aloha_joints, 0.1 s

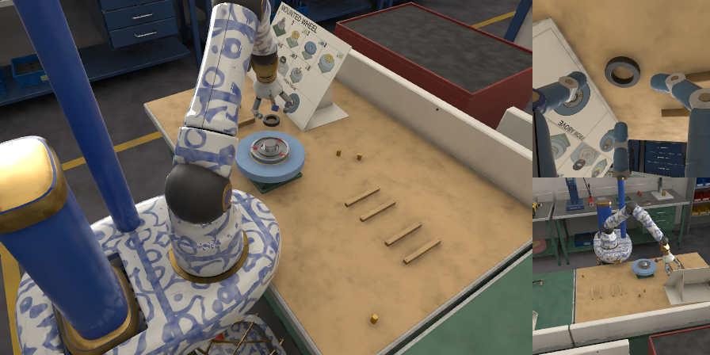R joints -42 44 5 92 -8 22 -79, 480 434 78, 26 27 -93, -66 75 3, 77, tips 0 -51 147, 39 22 147, -39 22 147. Torso joints 590. Base. Camera -72 -432 759, 38 61 -70, 85 -53 0
[-0.739, 0.763, 0.087, 1.613, -0.148, 0.388, -1.372, 0.54, 0.000, -0.051, 0.147, 0.039, 0.022, 0.147, -0.039, 0.022, 0.147, 0.590, 0.000, 0.000, 0.000]

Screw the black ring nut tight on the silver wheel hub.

[-0.743, 0.766, 0.082, 1.614, -0.150, 0.373, -1.368, 0.59, 0.000, -0.051, 0.147, 0.043, 0.025, 0.147, -0.043, 0.025, 0.147, 0.590, 0.000, 0.000, 0.000]
